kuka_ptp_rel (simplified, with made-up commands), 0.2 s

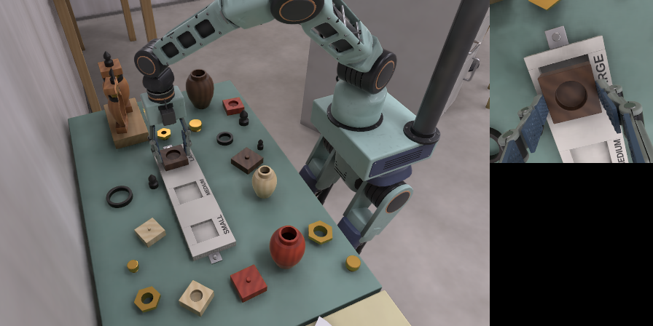R joints -19 43 -48 100 39 55 46, 513 -131 961, -1 1 -100, -100 1 1, 65. Torso joints 401. Base. Camera 633 652 1673, -28 -65 -70, -92 40 0

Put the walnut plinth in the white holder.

PTP_REL {A1 0.49, A2 0.79, A3 0.66, A4 -0.06, A5 0.54, A6 -0.65, A7 -0.31}
GRIP(52.4)
